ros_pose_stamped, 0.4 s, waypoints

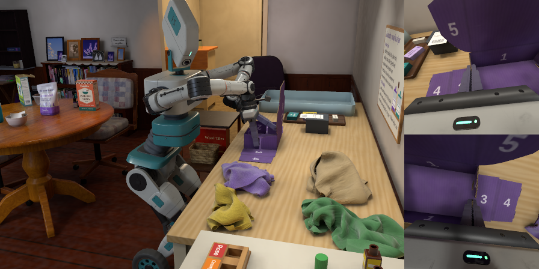R 474 -104 31, 19 1 -98, 4 -100 0, 2. L 512 122 48, 86 4 -51, 4 -100 0, 2. Base. Camera 792 -1705 609, -32 89 -31, 94 33 -3
right_pose: {position: {x: 0.4739, y: -0.1042, z: 0.0309}, orientation: {x: -0.995, y: -0.021, z: -0.095, w: 0.002}}
right_gripper: {position: 0.0024}
left_pose: {position: {x: 0.5125, y: 0.1219, z: 0.0480}, orientation: {x: -0.869, y: -0.018, z: -0.494, w: 0.010}}
left_gripper: {position: 0.0022}
base: {forward: 0.0000, left: 0.0000, turn_left: 0.000}

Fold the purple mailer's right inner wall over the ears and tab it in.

right_pose: {position: {x: 0.4633, y: -0.1076, z: 0.0831}, orientation: {x: -0.995, y: -0.021, z: -0.094, w: 0.002}}
right_gripper: {position: 0.0124}
left_pose: {position: {x: 0.5142, y: 0.1228, z: 0.0337}, orientation: {x: -0.876, y: -0.015, z: -0.481, w: 0.011}}
left_gripper: {position: 0.0000}
base: {forward: 0.0000, left: -0.0001, turn_left: 0.000}
